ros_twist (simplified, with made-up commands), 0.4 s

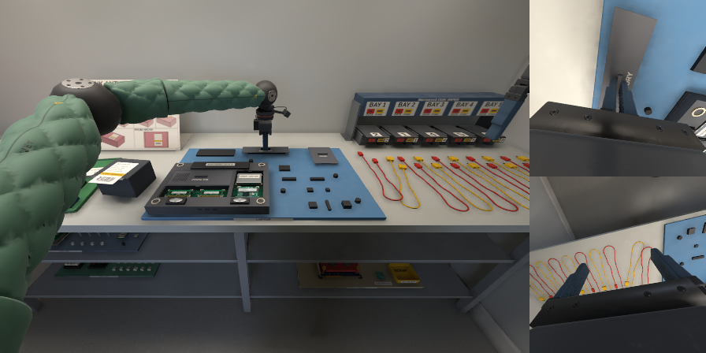R 525 -511 1104, 0 0 -100, 0 100 0, 110. L 914 -5 888, 0 0 -100, -100 0 0, 7. Head 0 33. Camera 150 -4 1255, 83 0 -56, 0 -100 0

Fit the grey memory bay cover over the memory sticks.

right_twist: {linear: {x: 0.000, y: 0.000, z: 0.000}, angular: {x: 0.00, y: 0.00, z: 0.00}}
right_gripper: {position: 0.110}
left_twist: {linear: {x: -0.031, y: 0.021, z: 0.095}, angular: {x: 0.00, y: 0.00, z: 0.00}}
left_gripper: {position: 0.000}
head: {pan: 0.00, tilt: 0.00}
